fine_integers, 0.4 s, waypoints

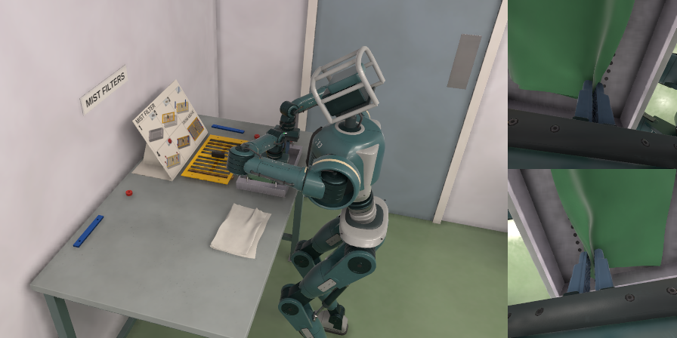R 307 -293 34, 1 12 -99, 100 -1 0, 8. L 307 -101 29, 0 -11 -99, -100 1 0, 4. Base. Camera -23 1451 1171, 21 -79 -57, -96 -27 2
30656,-29299,3435,-21751,-21505,-1343,822,30724,-10053,2945,21564,-21685,1204,357,0,0,0

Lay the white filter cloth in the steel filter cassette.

29740,-29262,2731,-21634,-21574,-1325,2216,29828,-10049,2241,21555,-21660,1195,2030,-6,-22,1
